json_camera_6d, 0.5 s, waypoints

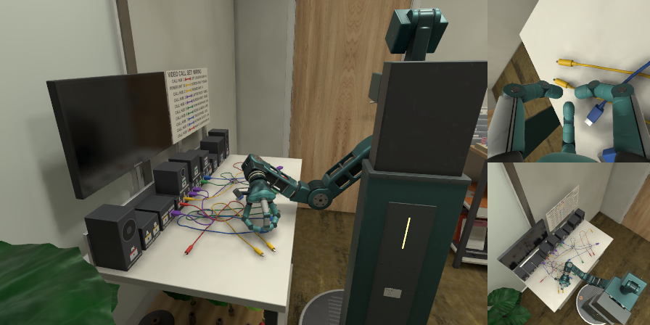R 64 214 845, 10 96 -25, -12 26 96, 21, tips 0 -19 137, 16 9 136, -16 9 136. Base. Camera 535, -1 -94 -35
{"arm": {"position": [0.064, 0.214, 0.845], "rotation": [-0.987, 0.066, -0.146, -0.124, 0.264, 0.957], "gripper": 0.021, "thumb": [0.000, -0.019, 0.137], "index": [0.016, 0.009, 0.136], "middle": [-0.016, 0.009, 0.136]}, "base": [0.000, 0.000, 0.000]}

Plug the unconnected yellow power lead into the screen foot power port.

{"arm": {"position": [0.074, 0.249, 0.834], "rotation": [-0.958, 0.113, -0.262, -0.224, 0.274, 0.935], "gripper": 0.021, "thumb": [0.000, -0.017, 0.137], "index": [0.015, 0.009, 0.136], "middle": [-0.015, 0.009, 0.136]}, "base": [0.000, 0.000, 0.000]}
